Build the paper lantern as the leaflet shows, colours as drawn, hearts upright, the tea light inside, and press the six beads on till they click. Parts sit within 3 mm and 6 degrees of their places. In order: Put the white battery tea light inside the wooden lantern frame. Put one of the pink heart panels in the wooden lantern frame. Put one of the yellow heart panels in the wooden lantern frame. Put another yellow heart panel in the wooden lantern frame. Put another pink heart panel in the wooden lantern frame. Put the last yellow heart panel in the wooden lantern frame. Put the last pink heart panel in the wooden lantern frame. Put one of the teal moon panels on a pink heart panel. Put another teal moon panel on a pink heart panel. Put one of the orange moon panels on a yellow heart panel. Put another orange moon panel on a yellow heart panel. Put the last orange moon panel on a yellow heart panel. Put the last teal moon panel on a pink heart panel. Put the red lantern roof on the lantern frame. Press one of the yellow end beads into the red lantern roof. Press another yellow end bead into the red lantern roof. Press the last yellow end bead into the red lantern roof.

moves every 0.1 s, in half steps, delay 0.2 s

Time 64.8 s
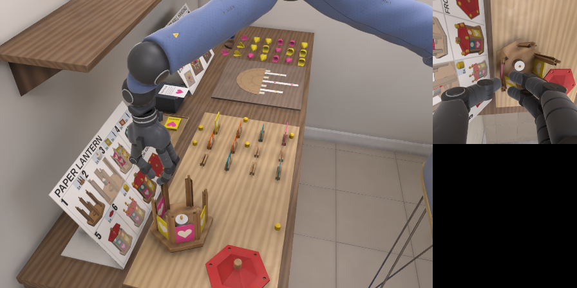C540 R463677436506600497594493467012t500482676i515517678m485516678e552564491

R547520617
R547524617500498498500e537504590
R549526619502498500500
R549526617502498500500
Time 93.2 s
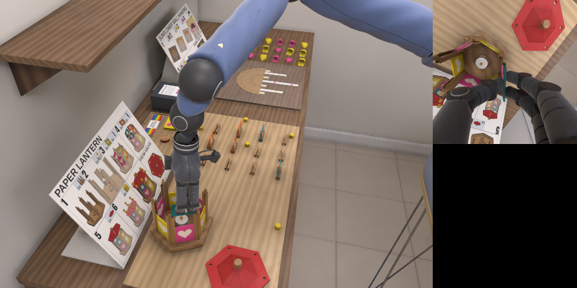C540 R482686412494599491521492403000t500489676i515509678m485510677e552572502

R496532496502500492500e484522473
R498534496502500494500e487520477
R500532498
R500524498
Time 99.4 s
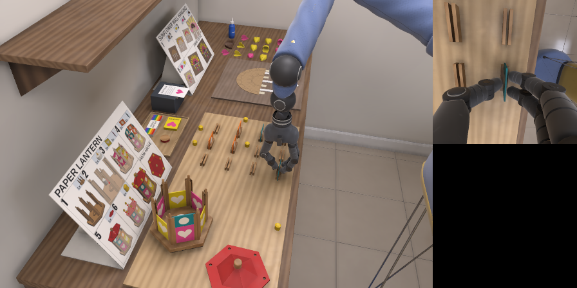C540 R557720485507600497596492474005t500486676i515514678m485513678e599582569

Ri500495500m500495500
R502486498t500501499i500499499m500498499
R502464498t500506497i500495498m500495498e510474497
R487434491t500511495i500492496m500492496
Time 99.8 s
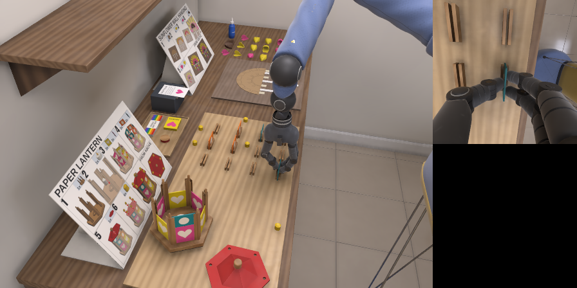C540 R558720485507600497596492474000t500488677i515510679m485510679e600581569

R467406478t500513494i500491496m500491496
R442402465i500490496m500490496
R415416453e459452452
R399438444498502498500e445464443
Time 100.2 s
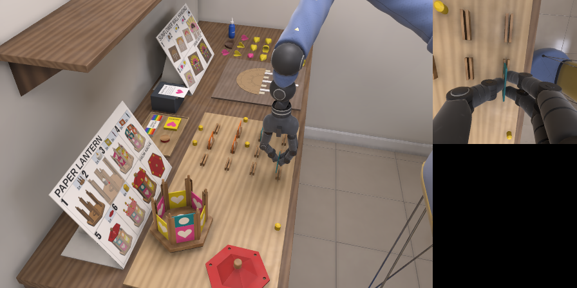C540 R553705483507600497596493474000t500489676i515510678m485509678e599570565

R388450438498502500500e436476436
R390456438498502502500e438480434
R390458436
R390456436498502502500
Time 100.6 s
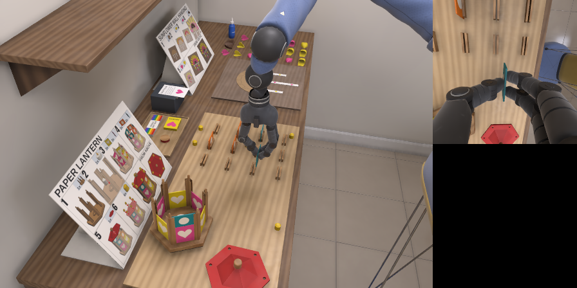C540 R530692471507600496596492473000t500489676i515510678m485509678e586563550

R390458436496502502500
R388458438e443492421
R390460438498500504500e443490413
R388458436498502504500e445492409
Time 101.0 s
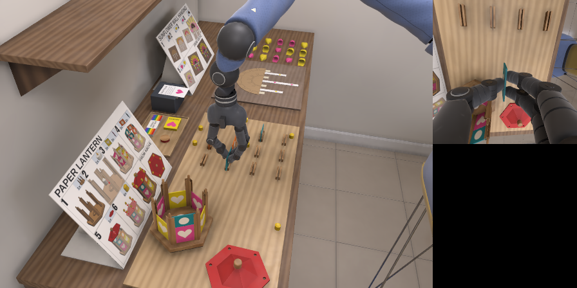C540 R506683457507600494596491472000t500489676i515510678m485509678e573560532

R390458436498502504500e446498405
R390462436e448504399
R392468440498502504500e450506395
R405488448e454518405
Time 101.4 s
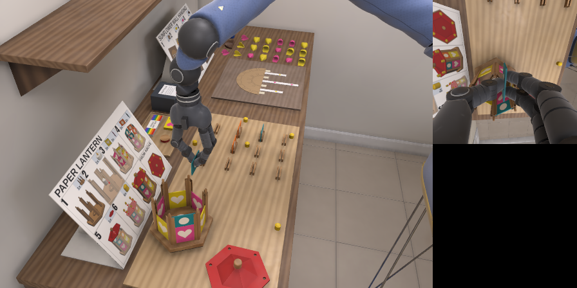C540 R482674443506599492595492471000t500489676i515510678m485509678e561559511

R427516458498500502500
R454538473498500502500
R481544489
R498534498
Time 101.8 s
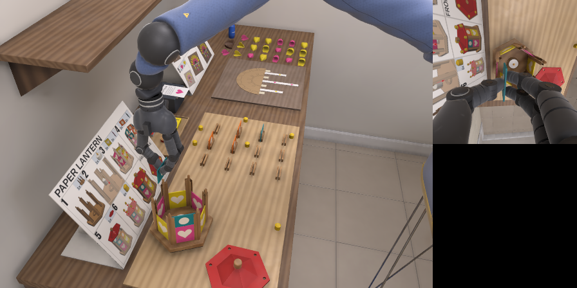C540 R463674433506599490595491471000t500489676i515510678m485509678e553564493

R504514500
hold
R502498498
hold
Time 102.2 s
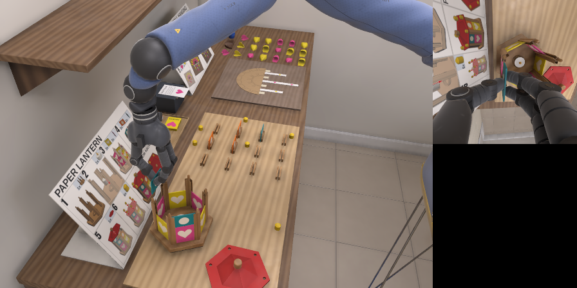C540 R461680432505599490595492471000t500489676i515510678m485509678e552567494

R502506498
R504518498500498502500
R504524500
R502520500
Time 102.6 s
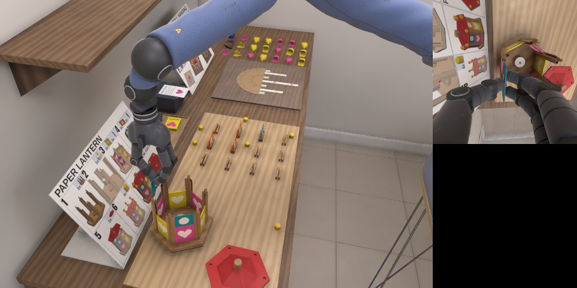C540 R461681432505599490595493471000t500489676i515510678m485509678e552568495

R502514498
R504508498
R504506500
R502508498504500500500
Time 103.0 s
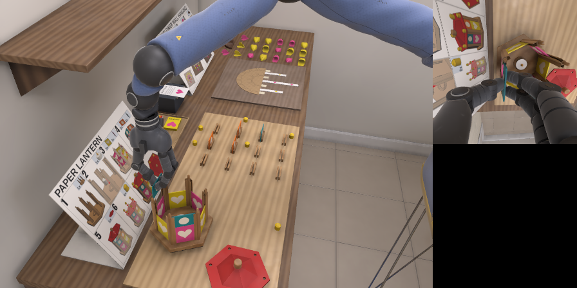C540 R462686433504599490596493472000t500489676i515510678m485509678e551570496

R500516494506500498500
R500528492510500497500
R500534492510500497500
R502536494
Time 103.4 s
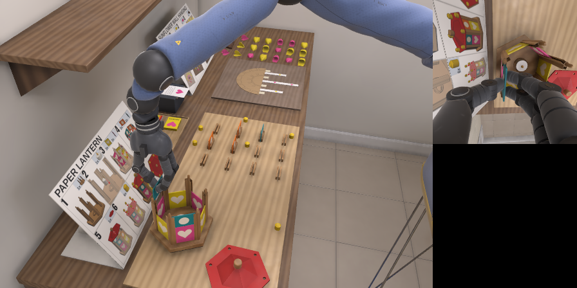C540 R461689432505600493596493471000t500489676i515510678m485509678e549572491

R502528498
R502518500
R502508498
hold
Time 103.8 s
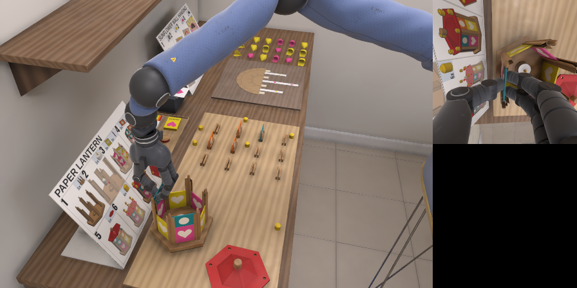C540 R461696432506600496596493471000t500489676i515510678m485509678e548576489

R502500496
hold
hold
Rt500506498i500495498m500495498
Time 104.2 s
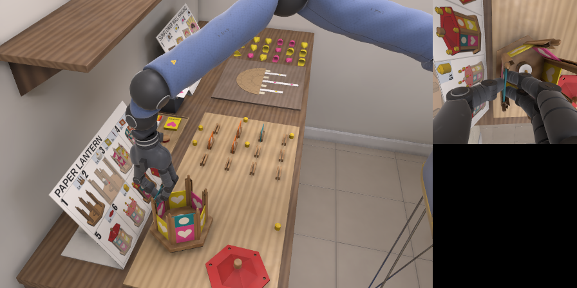C540 R461697432506600496596493471000t500489676i515510678m485509678e547576489

Rt500499500i500499500m500499500
Rt500498500i500502500m500502500
Rt500497500i500503500m500503500
Rt500497500i500504500m500504500
Rt500497500i500504500m500504500
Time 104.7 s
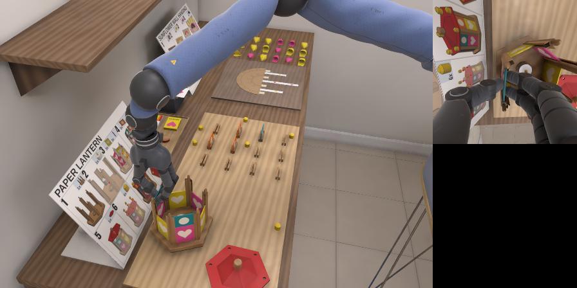C540 R461697432506600496596493471002t500487676i515511678m485511678e547576489

Ri500504500m500504500
Rt500498500
Rm500502500
hold
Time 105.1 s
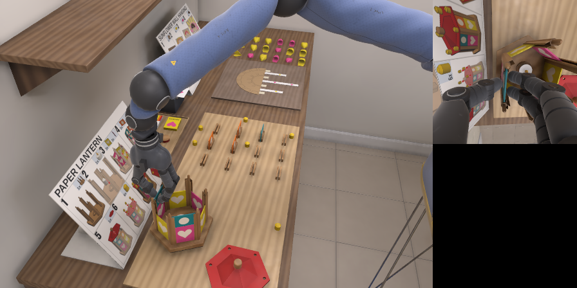C540 R461697432506600496596493471009t500484676i515516678m485515678e547576489

R502486498t500499500
R502464498
R502434498e505464484
R502410498
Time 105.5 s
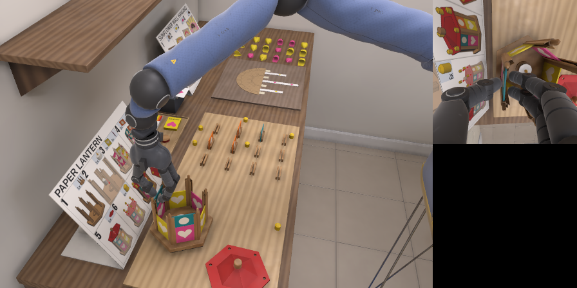C540 R461694432506600496596493471011t500483676i515516678m485516678e548574489

R509414512
R518440537
R528478568502500498500
R538512594
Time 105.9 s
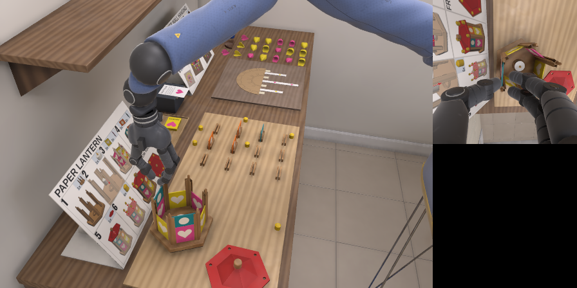C540 R463678436505600497596494471012t500482676i515516678m485516678e552563492

R544532608500498498500e529508588
R549538611e533510590
R549536609
R549538611
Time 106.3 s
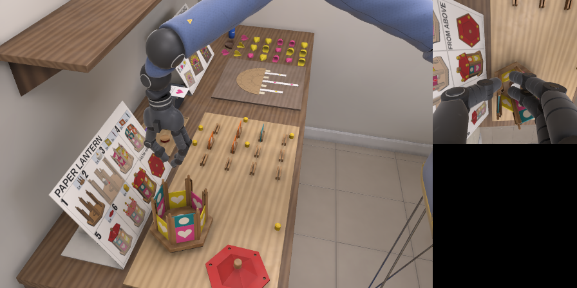C540 R472684458506600497596493472012t500482676i515516678m485516678e559563511

R549540613
R549540611502498498500e538518574
R549538611e540516568
R549538609
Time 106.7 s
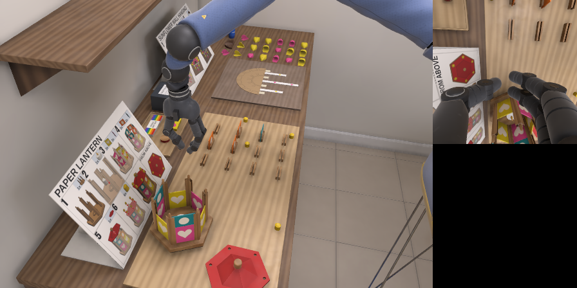C540 R482693484507600497596493472012t500482676i515516678m485516678e569566531

R549538611e547546581
R547538611500498500500e547552579
R547540609e546536565
R542540598
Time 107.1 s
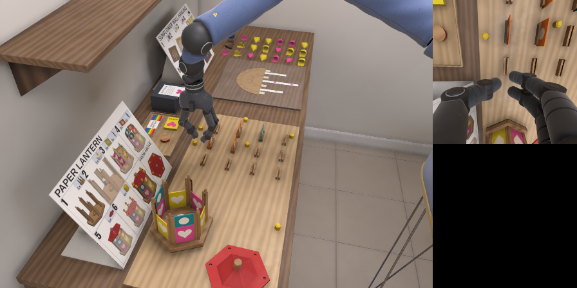C540 R492702509507600497596492473012t500482676i515516678m485516678e580573549

R532538574502500500500e526536539
R520538539e510550525
R507530512e499548514
Re496526504
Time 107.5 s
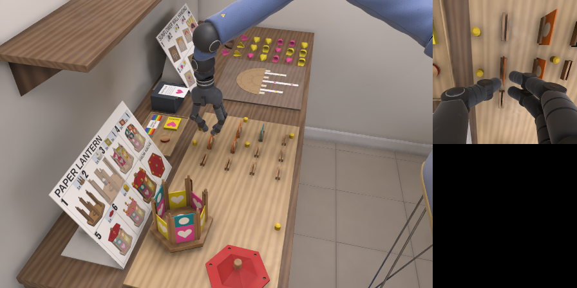C540 R498711525508600497596492474012t500482676i515516678m485516678e587580558

R502498500
hold
R502496498
hold
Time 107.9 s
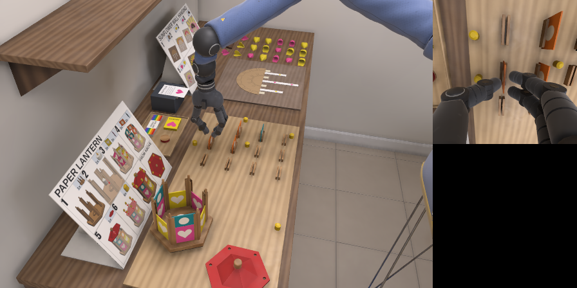C540 R499713526507600498596492474012t500482676i515516678m485516678e588582559

R500500498
R502510498
R502522496500498500500
R502528496
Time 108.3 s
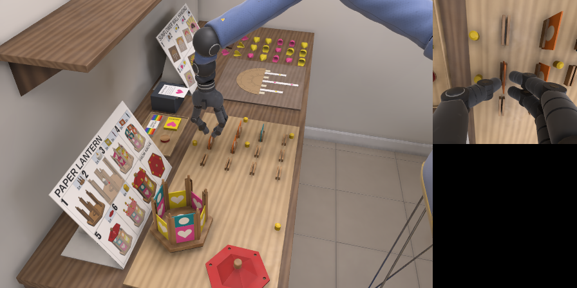C540 R498714526507600498596492474012t500482676i515516678m485516678e587583559

R502526496
R500514498
hold
hold
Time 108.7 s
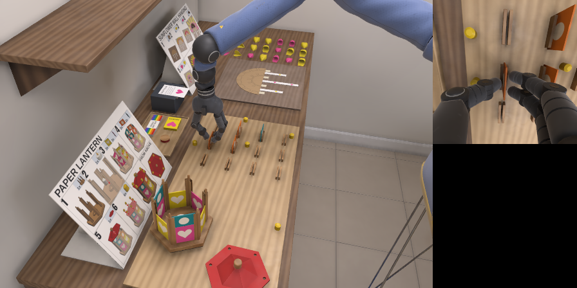C540 R498720526508600498596492474012t500482676i515516678m485516678e586586559

hold
hold
Rt500503500i500496500m500496500
Rt500504500m500495500
Ri500495500m500495500
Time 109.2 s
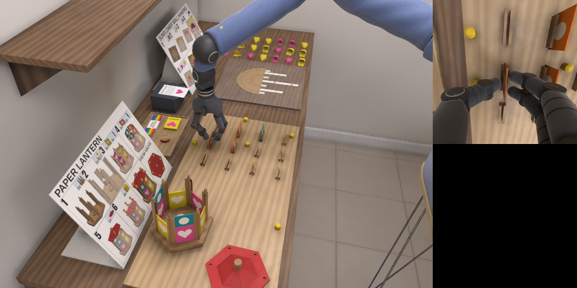C540 R498720526508600498596492474011t500483676i515516678m485516678e586586559

Rt500504501i500495500m500495500
Rt500504501i500495500m500495500
Rt500504500i500495500m500495500
Rt500502499i500498499m500498499
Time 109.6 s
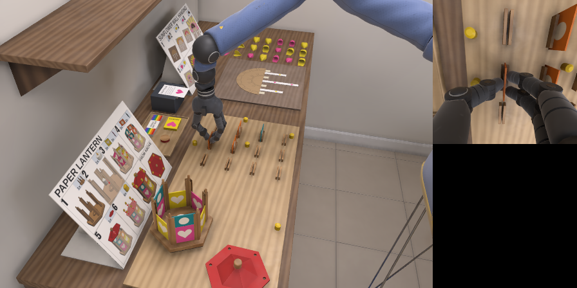C540 R498720526508600498596492474001t500487677i515511678m485510678e586586559

Rt500507496i500495497m500494497
Rt500512493i500491495m500491495
Rt500513493m500490495
R502494496t500513494i500490496
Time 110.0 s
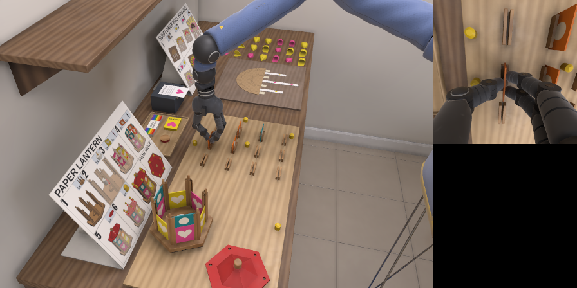C540 R498720526508600498596492474000t500488676i515509678m485509678e586586559

R502474496m500490496
R502450496
R497418484500496500500
R492396466500492498500
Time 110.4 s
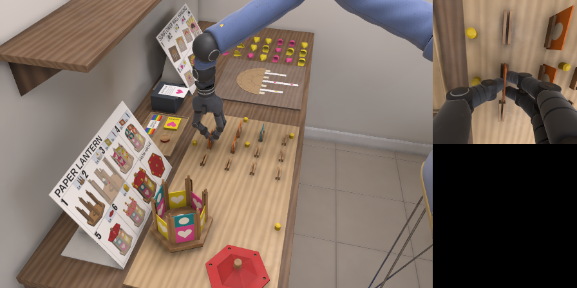C540 R498715525507600498596492474000t500489676i515509677m485509678e587584559

R482396439500484498500e478444461
R475412415500478498500e463450446
R468434394500474500500e450462435
R465452384498470500500e444472427
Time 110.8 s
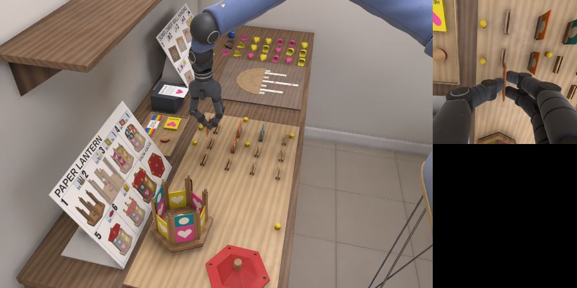C540 R495695514508600498599492485000t500489676i515509677m485509678e584572553

R463462380498468498500
R463464380498468500500
R465466380498470500500
R465464380496468500500
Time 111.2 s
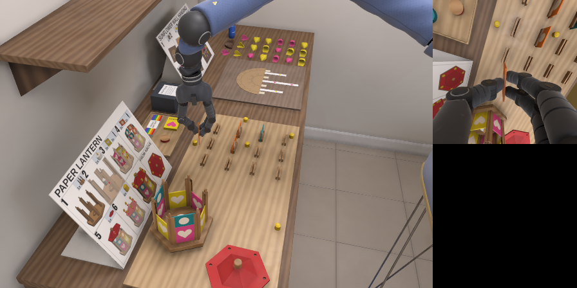C540 R487686488509600499599492508000t500489676i515509677m485509678e573565536

R465466380496468500500e450480407
R465466380498470500500
R465466378498470500500
R465468378498468500500
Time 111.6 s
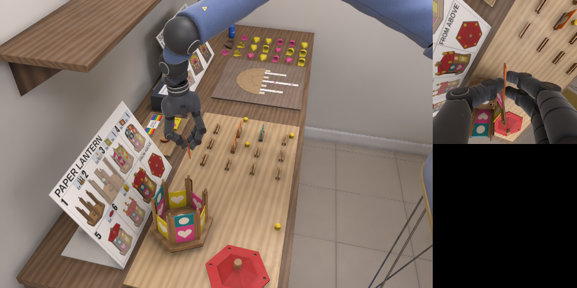C540 R479679462509600499594492532000t500489676i515509677m485509678e563560516

R463468378496468500500
R465468382496470500500
R465472384498470502500
R468484392498472502500
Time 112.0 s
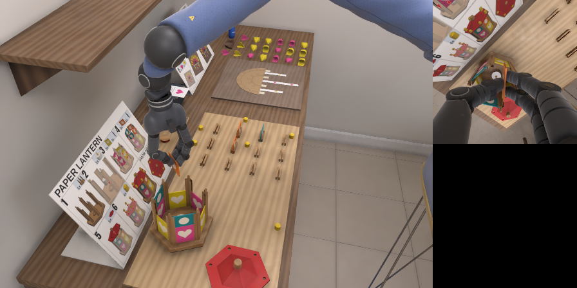C540 R471672436510600500584492553000t500489676i515509677m485509678e555558492

R475510411498476500500
R484534441498484500500
R492544470
R497540490498498502500
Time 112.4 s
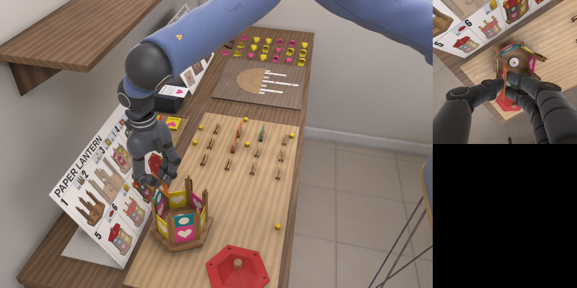C540 R465674417510599501574492567000t500489676i515509677m485509678e550561473

R502522498e494514494
R504504498500500502500e498504494
hold
hold
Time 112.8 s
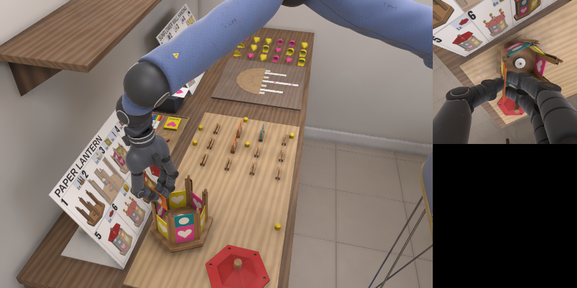C540 R465680416509600500573493568000t500489676i515509677m485509678e549563472

hold
hold
R502498500
R504498500
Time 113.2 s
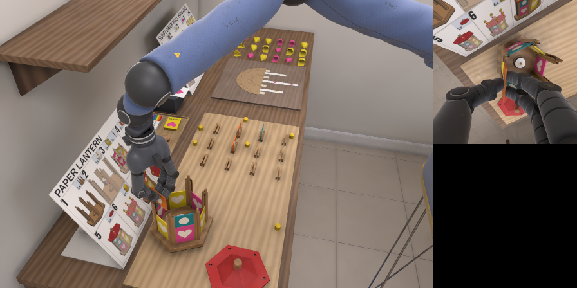C540 R464680416509600500573493568000t500489676i515509677m485509678e549563472

hold
R502498498
hold
hold
R504510498498500500500
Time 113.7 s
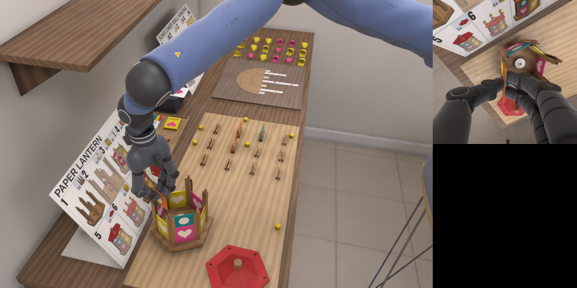C540 R465680416509600500573493568000t500489676i515509677m485509678e549563473

R504522500
R504524500498500500500
R502518498
R500510498
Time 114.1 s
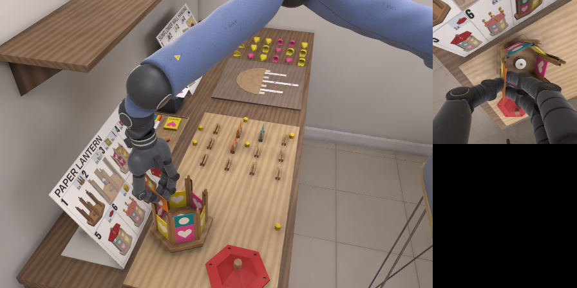C540 R465684416509600499573494568000t500489676i515509677m485509678e548566475

R500504498
R502506498502500502500
R504514496504500504500
R506524494506500506500
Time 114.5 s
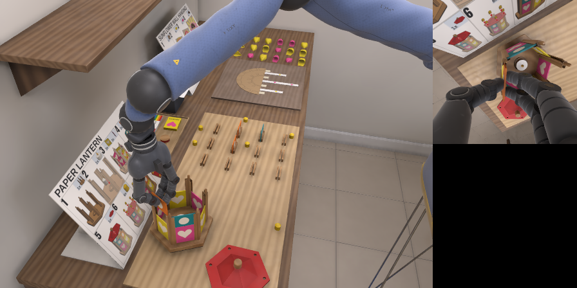C540 R465686417509600499573494568000t500489676i515509677m485509678e548567475

R506532494506500508500
R504534496506500506500
R504532498
R502524496
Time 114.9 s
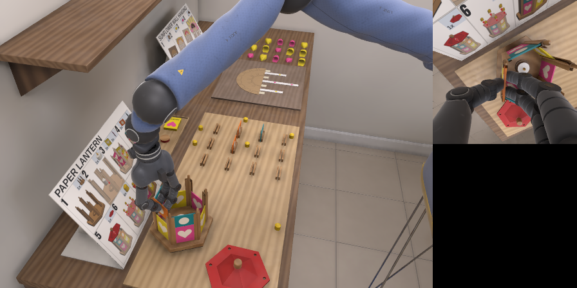C540 R465693416505600503573494568000t500489676i515509677m485509678e547570474

R502514498500500502500
R502504498
hold
R502498498
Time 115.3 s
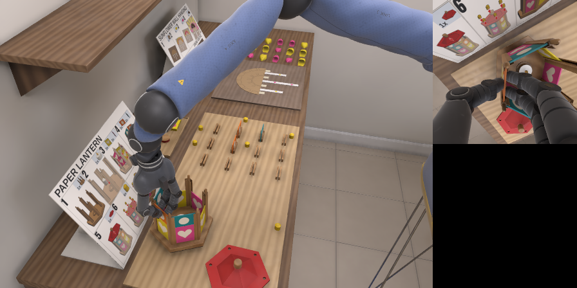C540 R465697416504600504573495568000t500489676i515509677m485509678e546572474

hold
Rt500509496i500493497m500492497
Rt500503499i500497499m500497499
Rt500499500i500501500m500501500
Rt500498500i500502500m500502500
Rt500497500i500503500m500503500
Rt500496500i500504500m500504500
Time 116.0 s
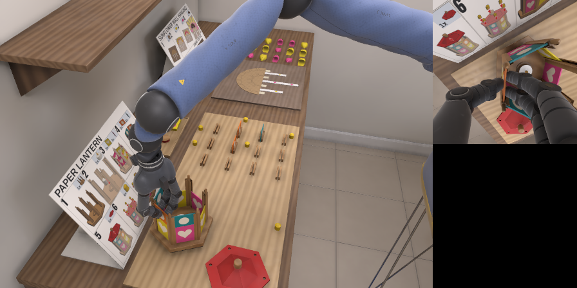C540 R465697416504600504573495568002t500487676i515511678m485511678e546572474

hold
Ri500504500m500504500
hold
Rt500499500
R502494498
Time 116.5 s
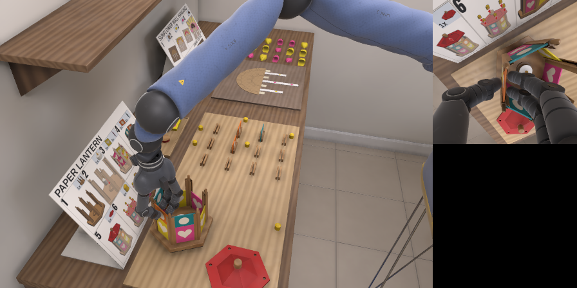C540 R465697416504600504573495568009t500483676i515515678m485515678e546572475

R502474498
R502450498
R502420498
R506406504
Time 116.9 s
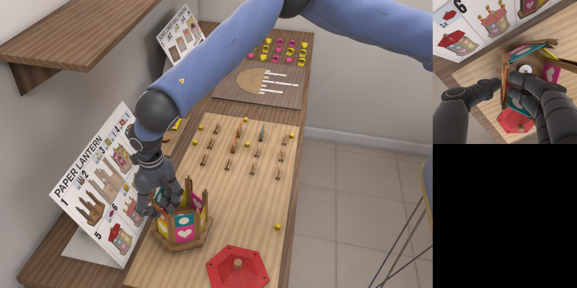C540 R465694416504600504573495568011t500482676i515516678m485516678e547569475

R518424525500508498500
R531456554500516498500
R545494585500524500500
R556518603500528500500e527506613
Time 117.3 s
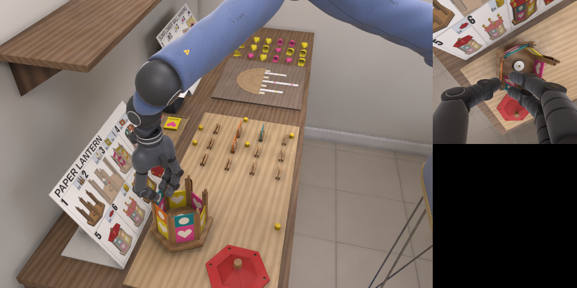C540 R468677420504600504576495565011t500482676i515516678m485516678e552559482

R563530612500532498500e533514618
R565530612500532498500e537520618
R565532610500532498500e541524616
R563530609500532498500
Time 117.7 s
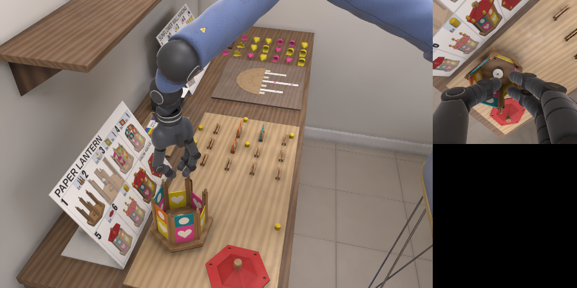C540 R479682443504600502588495547011t500482676i515516678m485516678e559561509

R563530609500532498500
R563530611502532498500
R563530611502532498500e558524593
R563532611502532498500e561526591
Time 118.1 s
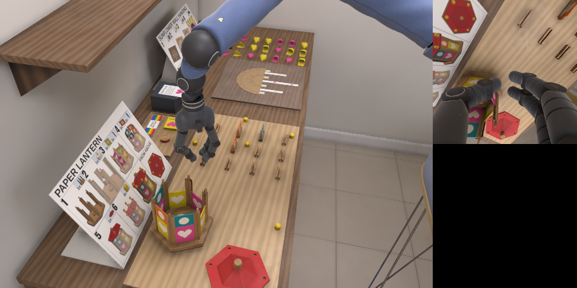C540 R492689468505600500597495524011t500482676i515516678m485516678e571566534

R560530607500530498500e565528588
R561532609500530498500e567528582
R563532611502532498500
R560532607502532498500
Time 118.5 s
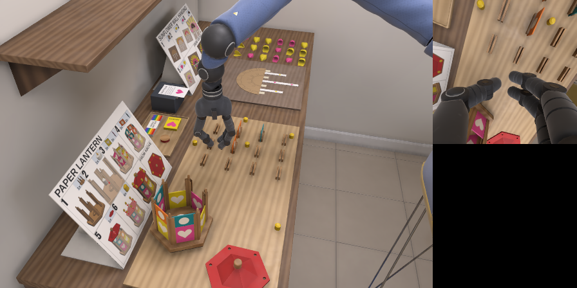C540 R506697493506600499600494501011t500482676i515516678m485516678e586571554

R556538597502528498500
R547546581502522498500
R527548547502514500500e524532527
R513544517500506500500e505524510
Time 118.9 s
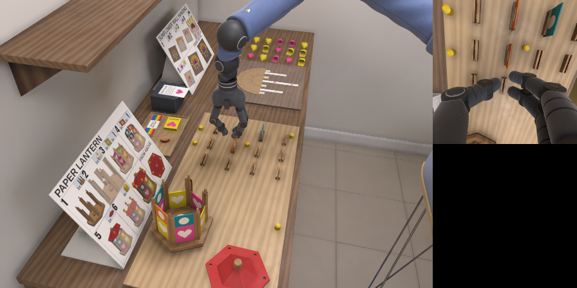C540 R518705515507600498597493478011t500482676i515516678m485516678e600578568

R504524502e494518500
hold
hold
R502496498
